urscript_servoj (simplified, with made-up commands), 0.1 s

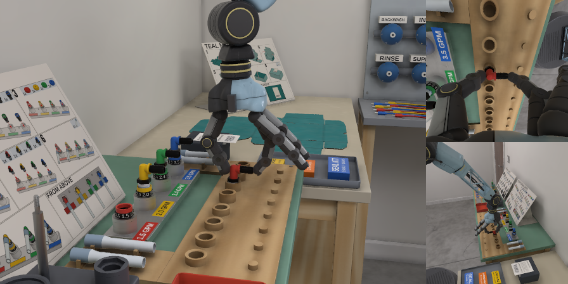R joints 46 50 32 105 -37 41 -151, 647 -241 56, -7 3 -100, -93 36 7, 45, tips 0 -35 176, 30 123 158, 0 33 178, -30 123 159. Torso joints 602. Camera 844 692 375, -14 -95 -28, -99 15 0
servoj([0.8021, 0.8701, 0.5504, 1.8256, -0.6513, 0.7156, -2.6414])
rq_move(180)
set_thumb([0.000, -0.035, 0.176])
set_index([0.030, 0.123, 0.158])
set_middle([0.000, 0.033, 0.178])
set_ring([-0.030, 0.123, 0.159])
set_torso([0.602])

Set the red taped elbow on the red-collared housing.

rq_move(208)
set_thumb([0.000, -0.023, 0.172])
set_index([0.030, 0.115, 0.164])
set_middle([0.000, 0.015, 0.173])
set_ring([-0.030, 0.115, 0.165])
